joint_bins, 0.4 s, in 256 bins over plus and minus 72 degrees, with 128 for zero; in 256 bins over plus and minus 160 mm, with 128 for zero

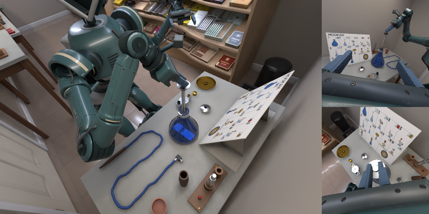R joints 74 41 -37 118 -104 100 29, 467 -143 373, 51 36 -78, 58 -82 0, 15. L joints 1 36 49 120 -57 90 -38, 335 324 354, 45 -89 -7, -89 -45 -1, 110. Torso joints 326. Base. Camera 575 -519 722, -31 55 -77, 93 36 -11

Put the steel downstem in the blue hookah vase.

122 129 125 133 123 124 130 0 128 128 128 128 128 128 128 255 128 128 128 128
